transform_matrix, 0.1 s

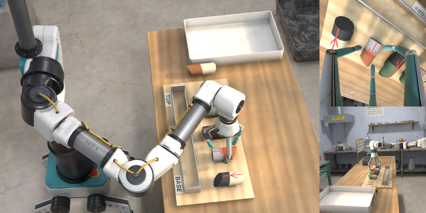R 651 -225 849, 0 0 -100, -6 100 0, 80, tips 0 -47 199, 40 23 199, -40 23 199. Camera 470 -1030 2228, -3 59 -80, 100 -3 -6
matrix: -0.998 -0.058 -0.005 0.651 -0.058 0.998 0.000 -0.225 0.005 0.000 -1.000 0.849; gripper: 0.080; thumb: 0.000 -0.047 0.199; index: 0.040 0.023 0.199; middle: -0.040 0.023 0.199

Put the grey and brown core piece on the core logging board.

matrix: -0.998 -0.057 -0.003 0.651 -0.057 0.998 0.000 -0.230 0.003 0.000 -1.000 0.842; gripper: 0.070; thumb: 0.000 -0.041 0.198; index: 0.033 0.019 0.198; middle: -0.033 0.019 0.198
